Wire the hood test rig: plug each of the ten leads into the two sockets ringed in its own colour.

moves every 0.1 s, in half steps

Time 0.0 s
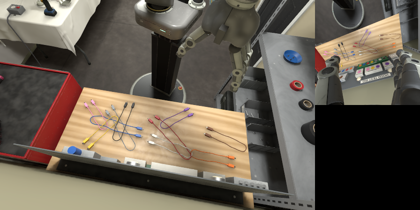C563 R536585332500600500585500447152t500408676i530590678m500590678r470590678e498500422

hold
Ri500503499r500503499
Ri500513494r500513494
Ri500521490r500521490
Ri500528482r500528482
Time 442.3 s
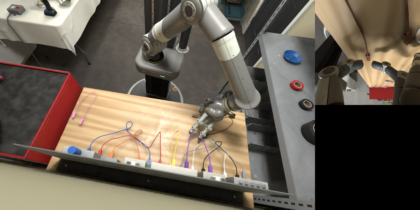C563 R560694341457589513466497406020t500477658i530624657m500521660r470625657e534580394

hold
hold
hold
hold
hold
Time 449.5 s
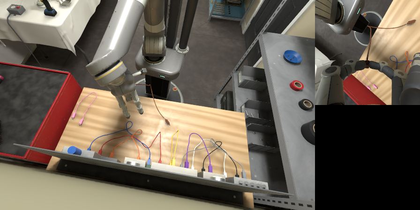C563 R464646352503592540532537413006t500484657i530624657m500513660r470626656e492564416

R404490515506478492500
R404492515505478494500
R404494515502474499500
R404498513501470502500
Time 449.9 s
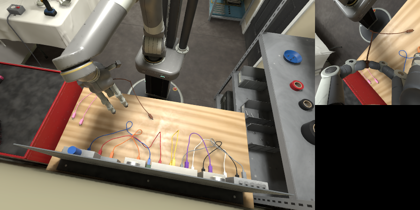C563 R442645356501590543549537421006t500484657i530624657m500513660r470626656e488565412

R407502508497466503500
R408512493490460503500
R415522479486454502500
R433536457481452499500
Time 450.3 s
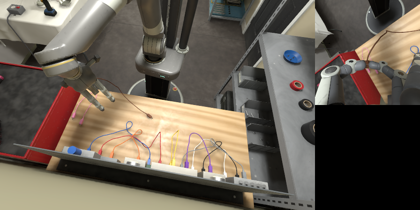C563 R421647355489593536570533437006t500484657i530624657m500513660r470626656e485566409

R455548438476452495500
R475556428471454492500
R487558425468458490500
R491558426460460491500
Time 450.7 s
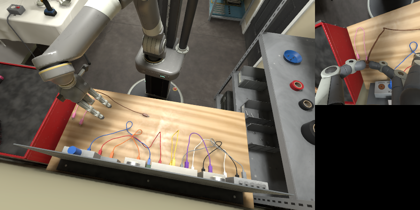C563 R414659340486598513590518459006t500484657i530624657m500513660r470626656e482568406

R492558429454462491500
R494554437450468492500
R495552441446474495500
R496552437451480495500e482504501
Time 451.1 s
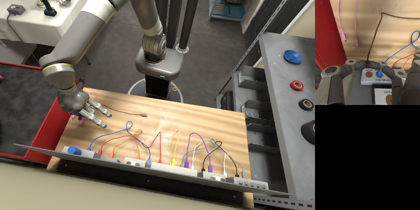C563 R412672325494597477598501480006t500484657i530624657m500513660r470626656e478567409

R494552429458486493500
R492556421469492494500
R487554420478494496500
R492546429485496498500
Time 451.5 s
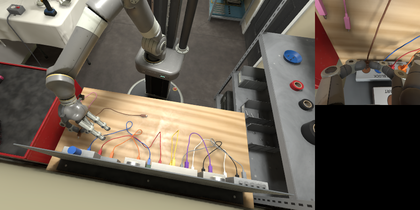C563 R410683308500590456599494488006t500484657i530624657m500513660r470626656e469573401

R496536443
R501518466
R502504487
hold
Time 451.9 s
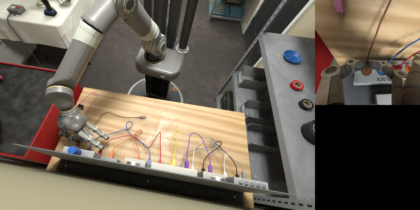C563 R409688300501588453599493489006t500484657i530624657m500513660r470626656e465576395

hold
hold
R502500499
hold
R502500499
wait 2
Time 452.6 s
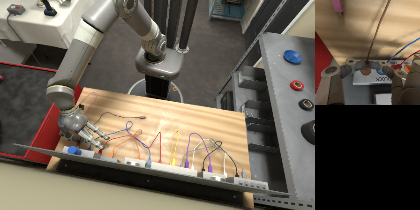C563 R409688300501588452599493489006t500484657i530624657m500513660r470626656e465576396

hold
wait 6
R496500493
R496500485502500499500
R497500482
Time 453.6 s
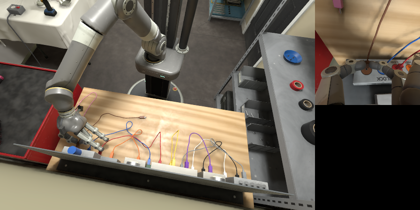C563 R408689298501588453599493489006t500484657i530624657m500513660r470626656e465577394

R497498484
R497498488
R497500488
R499502488
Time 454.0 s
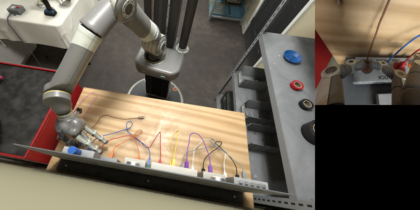C563 R408689295501588453599493489006t500484657i530624657m500513660r470626656e464578392

R499500490
R499500488
R497502484
R497502482
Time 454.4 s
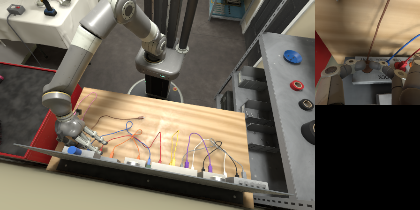C563 R408689294501588453599493489006t500484656i530624657m500513660r470626656e464579391

R496502480
R496504478
R496502478r500502498
R496502478r500503496
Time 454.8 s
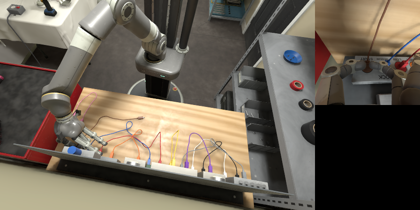C563 R408689293502588453599493490006t500484656i530624657m500514660r470627655e463580390

hold
R499500488r500503497
R499498496r500505495
R501498502
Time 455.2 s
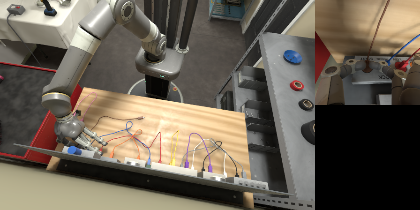C563 R408689293501588453599493490006t500484657i530624657m500513660r470630652e463580391

R502496506r500497503
R502498506r500495505
hold
hold
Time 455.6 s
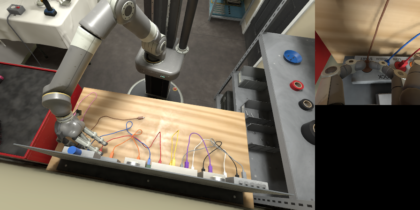C563 R408689293501588453599493489006t500484657i530624657m500513660r470628654e464579391

Rr500497503
hold
Rt500515491m500474483r500501499
Rt500505497m500490495
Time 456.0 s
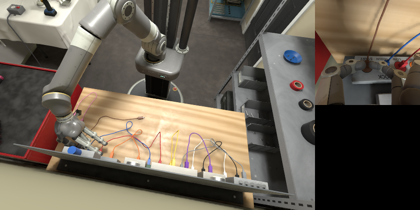C563 R408689293501588453599493489006t500484657i530624657m500513660r470628654e464579391

Rt500499500m500500501
Rt500498500m500502500
Rt500497499m500503499
Rt500496500m500503499r500500499
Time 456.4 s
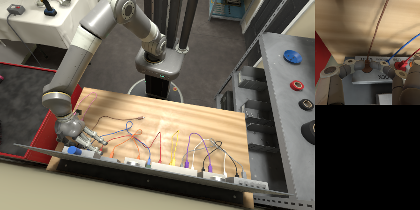C563 R408689294501588453599493489011t500481657i530624657m500516661r470628654e464579391

Rt500494500m500506499r500499501
Rt500496501r500498502
Rt500498501m500503500r500502498
Rr500502498
hold
Rr500499500
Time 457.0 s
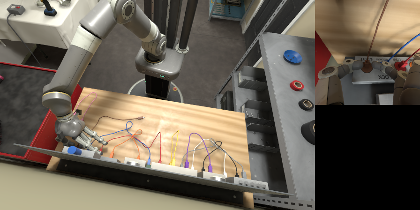C563 R408689294501588453599493489020t500477658i530624657m500521660r470626656e464579391

Rr500502498
Rr500501499
Rr500503497
R501496504r500502498
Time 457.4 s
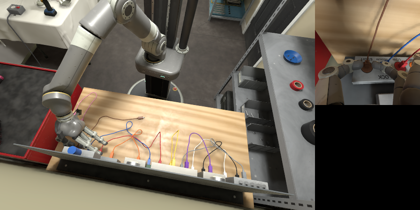C563 R408689294501588453599493489020t500477658i530624657m500521660r470624657e464579391

R504482522
R512464542502502501500r500501498
R525446559508508506500
R539440564512516511500r500502498
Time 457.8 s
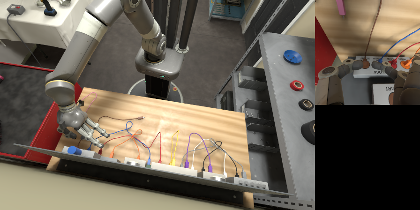C563 R412680304496590456599497484020t500477658i530624657m500521660r470621660e470573399

R547452547513522517500r500505496
R546466528514522519500r500505496
R542476517511522522500r500503497
R536482510503518524500
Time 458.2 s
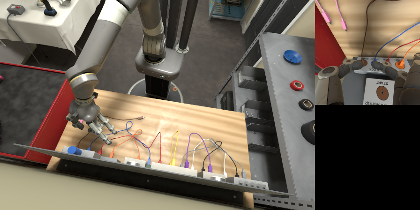C563 R421672310476590464594513469020t500477658i530624657m500521660r470624657e485567408

R534486503497514524500
R531492499495514524500r500502498
R531494499489508520500
R534494501483502513500
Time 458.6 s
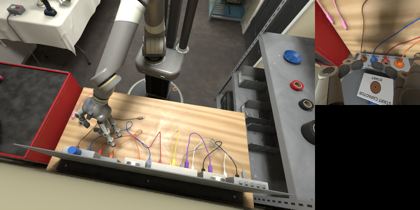C563 R428670311459582461589525461020t500477658i530624657m500521660r470622659e492564414

R530496504479498508500
R533500505479494506500
R549506511474484497500
R564512519469470486500
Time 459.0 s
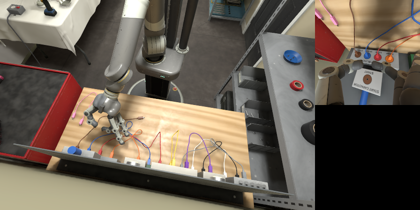C563 R437671312464573442592518465020t500477658i530624657m500521660r470623659e493562424

R560514526473462487500
R551518527481458493500
R551524527487454498500
R551530531492446500500
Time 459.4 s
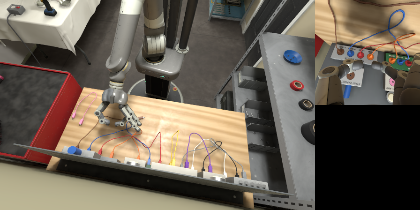C563 R450675317489565425599511496020t500477658i530624657m500521660r470623659e490562434

R545530533495440504500
R542530531504438505500
R537528529510440507500
R531526528513440509500e511506438
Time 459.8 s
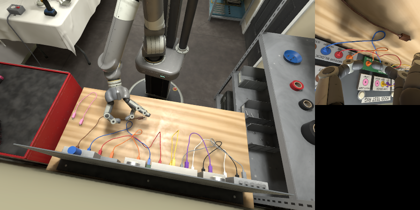C563 R460681325521568430590515541020t500477658i530624657m500521660r470623659e490562427

R526524524516440512500
R527522521518440513500
R525522520520442513500
R522522519520442513500
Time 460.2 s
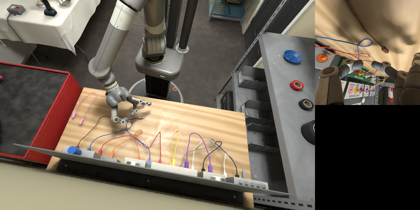C563 R467686331540580455561513578020t500477658i530624657m500521660r470623659e493565414

R521522517518440513500
R521520515518442511500
R521520515516446512500
R520518513514450513500
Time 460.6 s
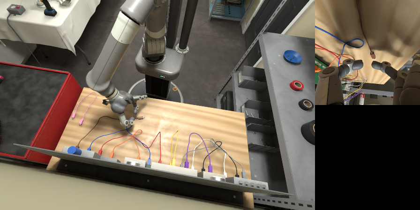C563 R472691335545588485521506598020t500477658i530624657m500521660r470623659e495568401

R516516512513456511500
R510512507512462507500
R507510504509468504500
R502506499506476500500
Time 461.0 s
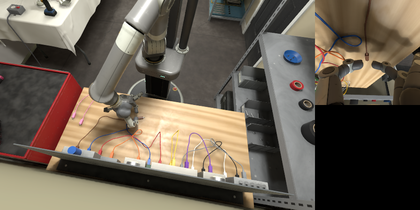C563 R475694338542590505494498600020t500477658i530624657m500521660r470623659e498572394

R499504498503486497500
R498502499501494498500
hold
hold
hold
